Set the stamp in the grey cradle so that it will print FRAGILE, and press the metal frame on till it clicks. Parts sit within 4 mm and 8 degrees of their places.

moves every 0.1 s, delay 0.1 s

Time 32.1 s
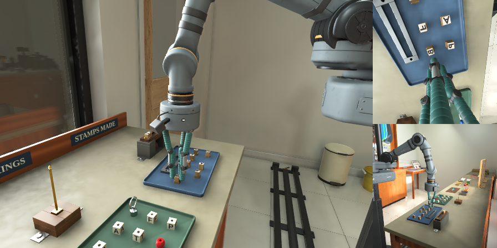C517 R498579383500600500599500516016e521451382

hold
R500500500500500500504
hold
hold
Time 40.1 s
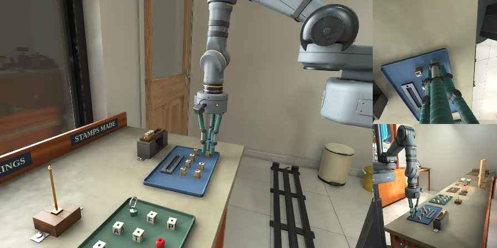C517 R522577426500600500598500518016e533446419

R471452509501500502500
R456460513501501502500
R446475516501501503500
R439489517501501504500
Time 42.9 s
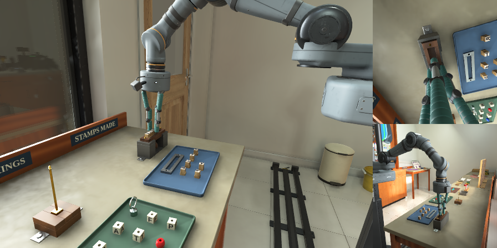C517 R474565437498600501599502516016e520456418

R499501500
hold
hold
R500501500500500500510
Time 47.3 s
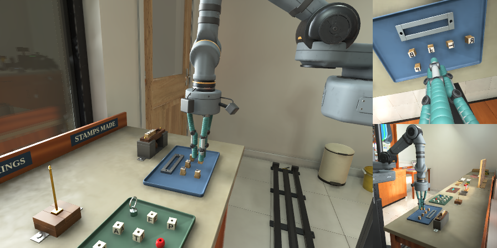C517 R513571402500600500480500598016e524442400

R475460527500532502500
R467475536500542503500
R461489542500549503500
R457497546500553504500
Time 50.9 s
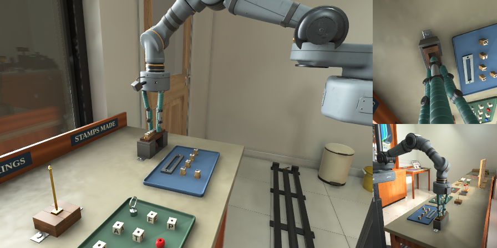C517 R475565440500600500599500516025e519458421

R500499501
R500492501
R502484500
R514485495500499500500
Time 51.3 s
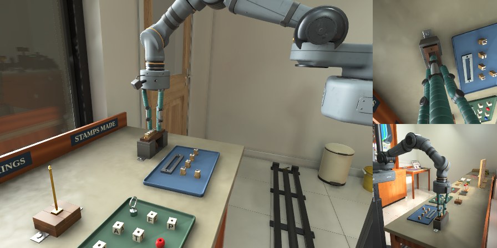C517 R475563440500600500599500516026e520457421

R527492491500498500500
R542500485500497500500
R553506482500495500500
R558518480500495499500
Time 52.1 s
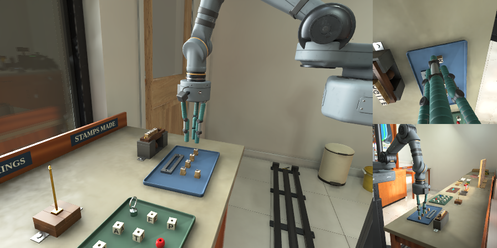C517 R509571430499600500597501525026e530443418

R506505498
hold
hold
R499505501
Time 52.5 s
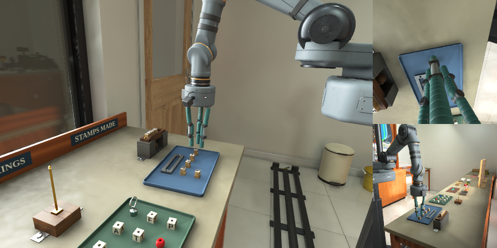C517 R512574429500600500597500526026e530445419

R500510502
R500511502
R500509501501500500483
R500506500
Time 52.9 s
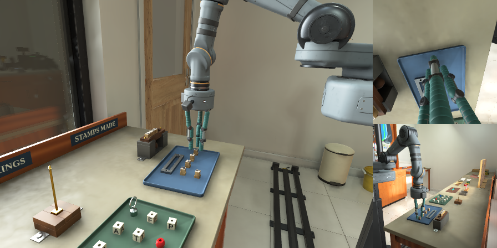C517 R512578429500600500597500526026e528447420

R500503499500500500500
hold
hold
R498488501
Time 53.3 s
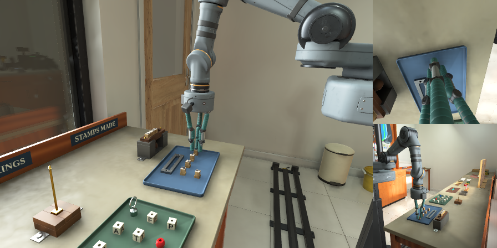C517 R512579429500600500597500526016e528449421

R494473503
R482458509501501502504
R470451515501503503500
R457460521501504504500
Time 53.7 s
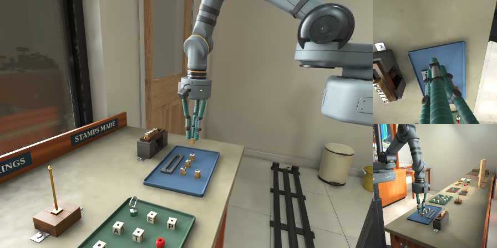C517 R507565432498600501597502525016e532441418

R448476524502504504500
R447491525502504505500
R451498523502504505500
R463503518501503505500
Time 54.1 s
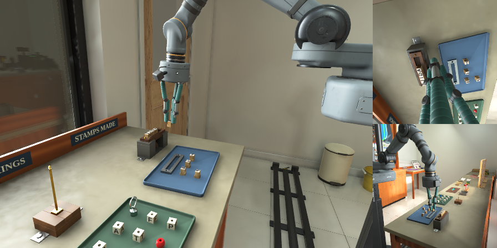C517 R486556440493600503598506519016e530441419

R476506512501502504500
R488512506
R496515502
R500510500
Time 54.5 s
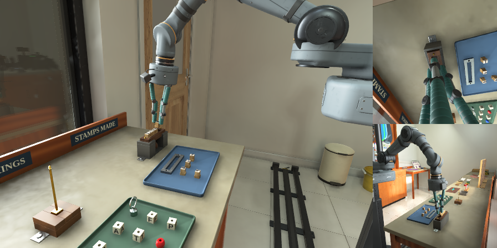C517 R477560444489599504598510516016e525448422

hold
R500500500
hold
R500501500
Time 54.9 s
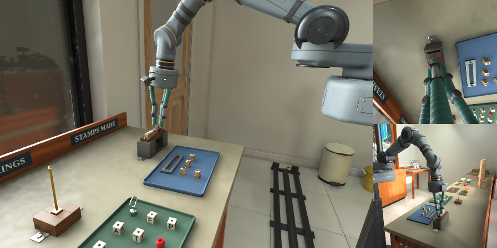C517 R477562444489599504598510516016e525449422

R500502500
R500504499
R500504498
R501502498
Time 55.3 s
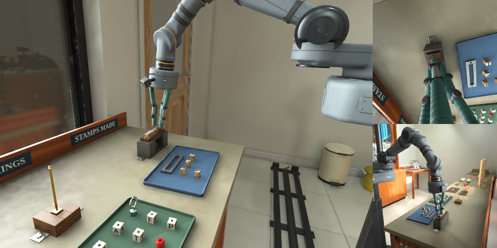C517 R477563444489599504598510516016e524450422

hold
R502501499
R501501500499500498500
R501502500499500496500
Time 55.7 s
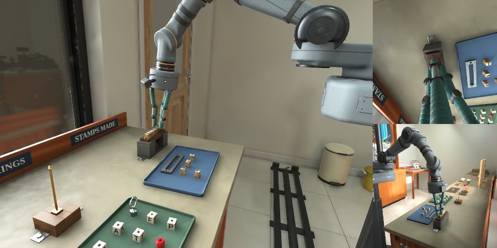C517 R477563444489599504598511516016e524450422

R499503500498500494500
R498504500497500493500
R498503500497500494500
R499503499498500496500
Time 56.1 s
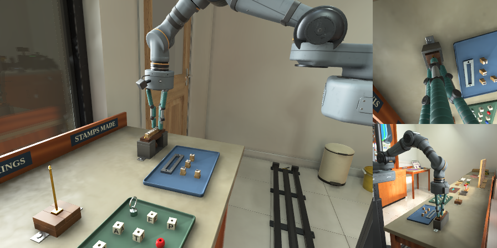C517 R476564444498600501599502516016e522455423

hold
hold
hold
R500500499500500500510
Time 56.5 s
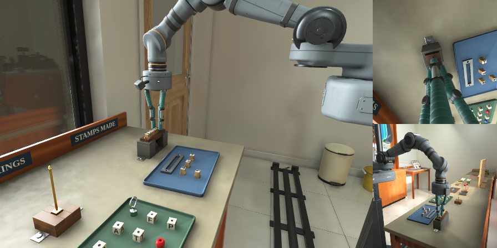C517 R476565444500600500599500516016e520457424

hold
hold
hold
R499500501
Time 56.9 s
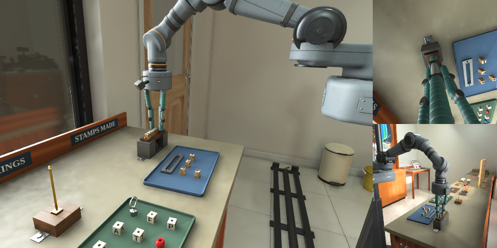C517 R476565443500600500599500516026e520457424

hold
R500496500
R501487499500498500500
R503484496500490500500
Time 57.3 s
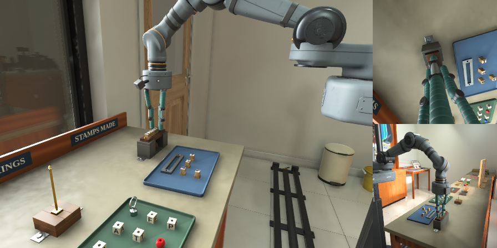C517 R476563443500600500599500516026e520457424

R506490491499479500500
R509497485499468500500
R512499480500458500500
R514499476500450500500
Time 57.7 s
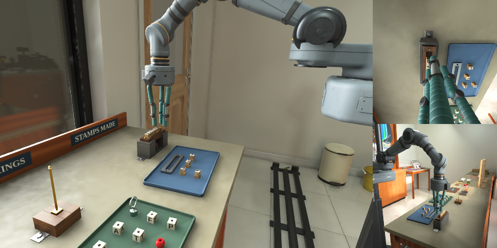C517 R479560439500600500586500551026e522451422

R516499474499446500500
R517501474499444499500
R517504475500443499500
R516507474499443500500
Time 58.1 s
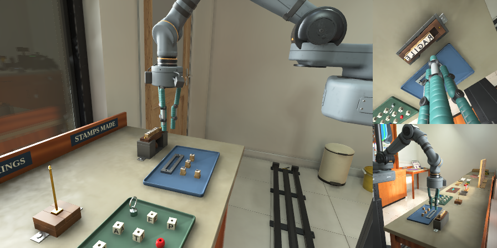C517 R486560428500600500522500597026e525444417

R516510474499444500500
R516512475499444500500
R516515474499444499500
R516516474500444499500
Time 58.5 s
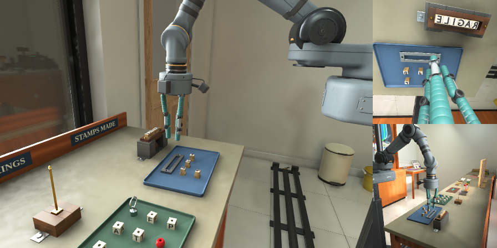C517 R494564417500600500442500581026e526441412

R516516474500444500500
R516515476499447500500
R514513479499453500500
R511510484499463500500
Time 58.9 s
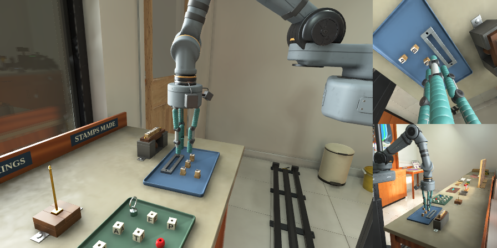C517 R501571407500600500401500515026e524443406

R507507488500475500500
R504504493500486499500
R501502497500494499500
hold
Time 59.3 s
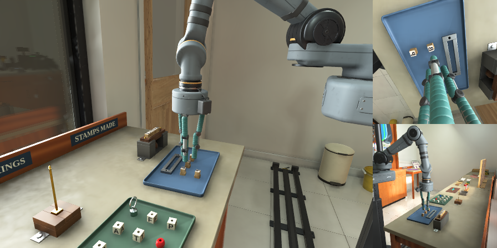C517 R504574402500600500402500481026e522444403

R500500501
hold
hold
R500505500500501500500
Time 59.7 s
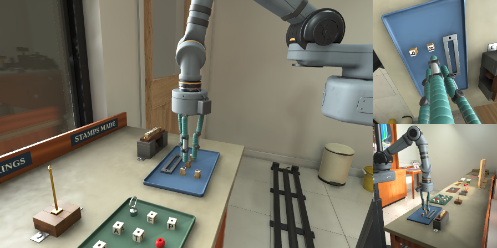C517 R504574403500600500402500481026e522444403

R500509500
R499511500
R499509500500501501483
R500506500
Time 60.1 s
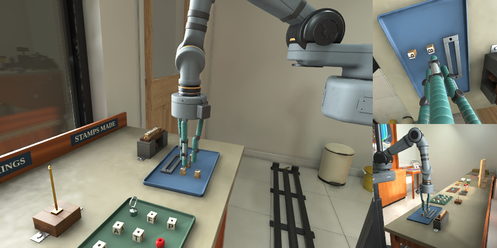C517 R503578403500600500402500482026e521447403

R501503500
hold
hold
hold
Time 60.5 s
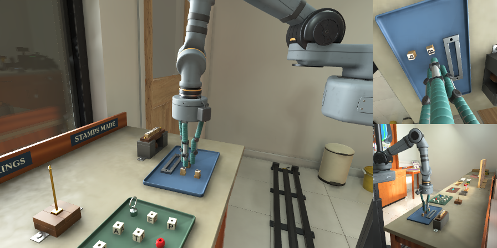C517 R504579403500600500402500482016e520448403

R499488501500501500500
R498473502500505500504
R497458507500514500500
R494451513500525500500e527466503
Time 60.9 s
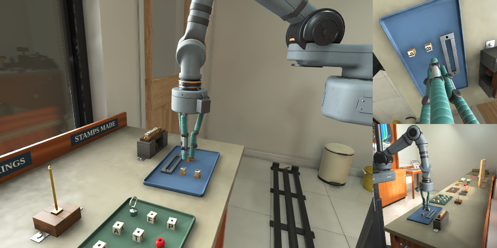C517 R503571403499600500401499488016e523444403

R491460519500537501500
R488476523500546501500
R485490526500551501500
R485498528500554502500
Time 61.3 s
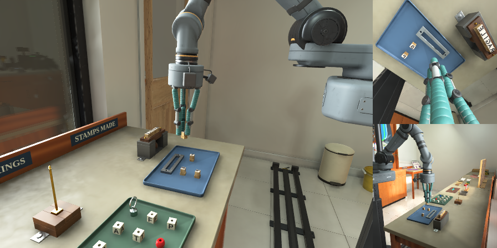C517 R499556412498600501410498544016e532433406

R485501527500555503500
R486500527499555503500
R486500527499554503500
R485500528499554504500
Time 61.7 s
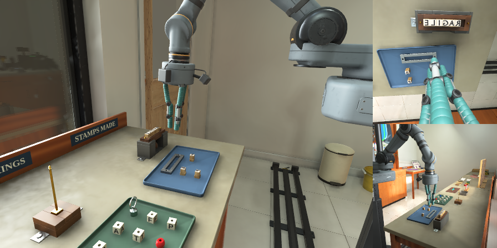C517 R492556423496600501471498596016e530436412

R485500528498555504500
R485500527498555504500
R486500527497555504500
R486500527497554504500
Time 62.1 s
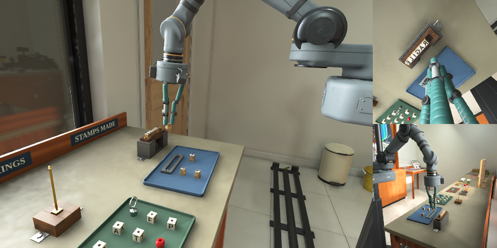C517 R485556435492600503550502587016e529440417

R486500526497550504500
R488501522497545503500
R491503517498536503500
R493506512499526503500
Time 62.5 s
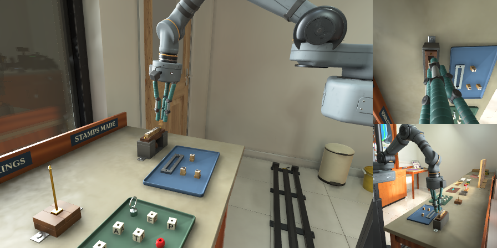C517 R479557445490599503594508532016e527445422

R496511507499514502500
R499514503500505501500
R500511501
R500504500500500500500
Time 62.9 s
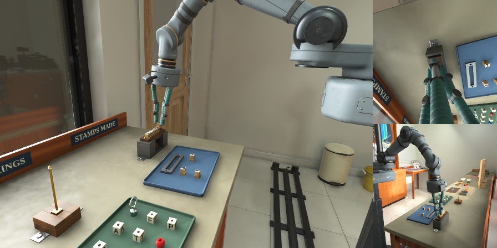C517 R478561448489599504598511514016e526449424

hold
hold
R500500500
R499501499
R499502497
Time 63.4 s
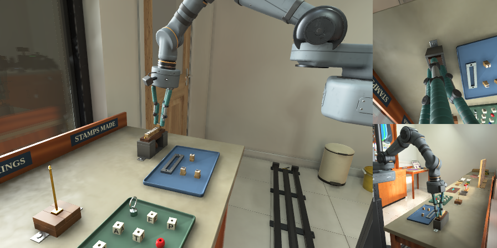C517 R478562448489599504598511514016e525450424

R499502498
R500503499
hold
R501502499
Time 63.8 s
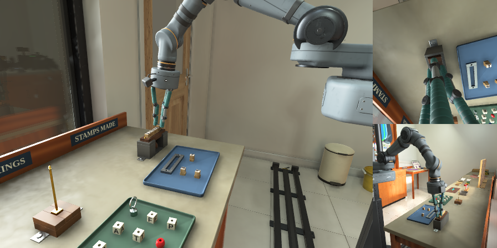C517 R478563447489599504598511514016e525450424

R502501499
R502502498500500499500
R501502499499500498500
R500502500498500496500
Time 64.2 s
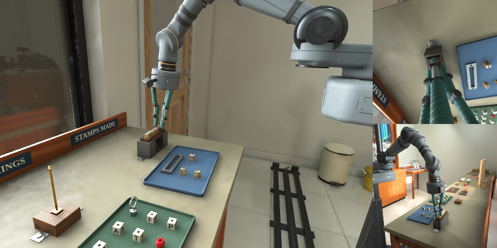C517 R478563447489599504598510515016e525450424

R499503500497500494500
R499504500497500493500
R499504500498500494500
R499503500498500496500
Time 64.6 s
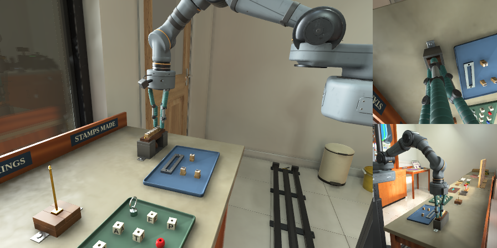C517 R477564447498600501599502514016e522455425

hold
hold
hold
R500501500500500500510
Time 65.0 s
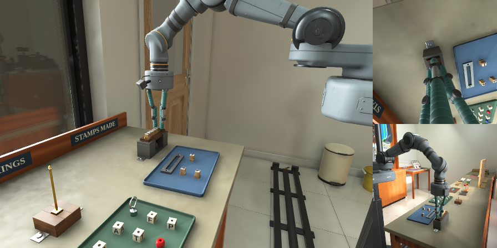C517 R477565447500600500599500514016e521458427

hold
hold
hold
R500495500
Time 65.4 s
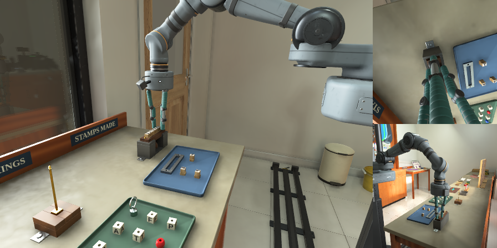C517 R477565447500600500599500514026e521458427

R500486498500499500500
R502484492500496500500
R505490482500492500500
R509496472500488500531
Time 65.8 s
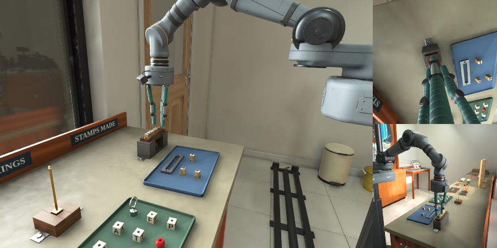C517 R478560445500600500598500518026e522454425

R511499463500484500500
R513499457500482500500
R515500454500480499500
R515503455500480499500
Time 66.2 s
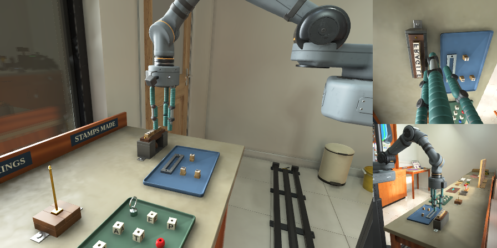C517 R484559428500600500591500542045e524446416

R513509457500481500500
R511519464499484500500
R509530473499488499500
R506532483500493499500
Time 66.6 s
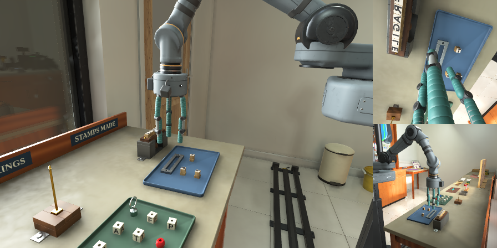C517 R490565412500600500577500564057e524443404

R502527492500497500500
R500517498
hold
hold
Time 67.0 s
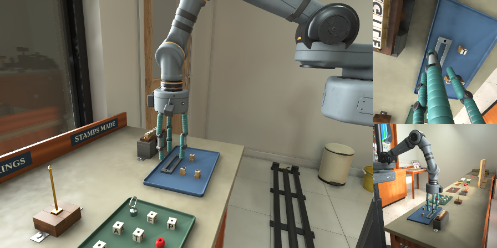C517 R491575408500600500574500567057e519450402

hold
hold
R500507501
R500514501
R500514501
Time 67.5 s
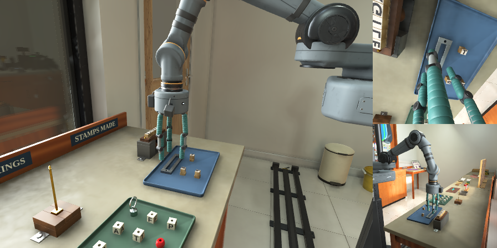C517 R491576409500600500574500567057e519451403

R500510501
R500507500
R500504500
R500502500
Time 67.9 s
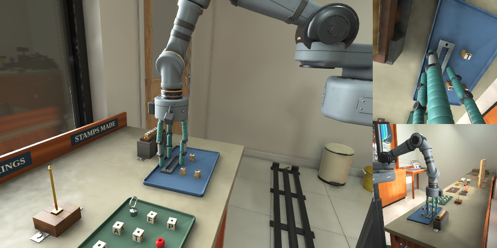C517 R491581409500600500574500567057e517455404

R500501500
hold
R500500500500500500481
hold
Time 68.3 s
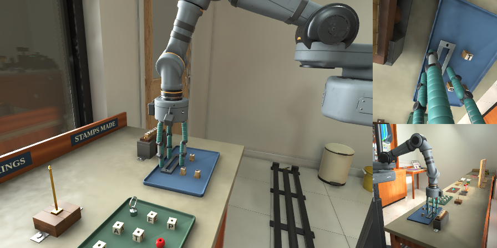C517 R491582409500600500574500567057e517455404

hold
hold
hold
hold
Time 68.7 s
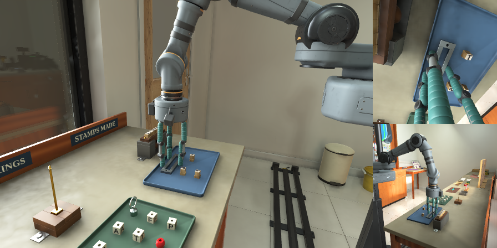C517 R491582409500600500574500567050e517455404

R500501500
hold
hold
hold
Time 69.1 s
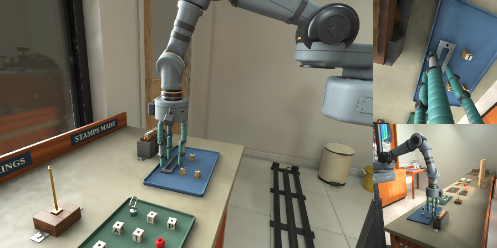C517 R491582409500600500574500567049e517455404

R500488500
R499473501
R496457506500500501500
R492450513501500502500
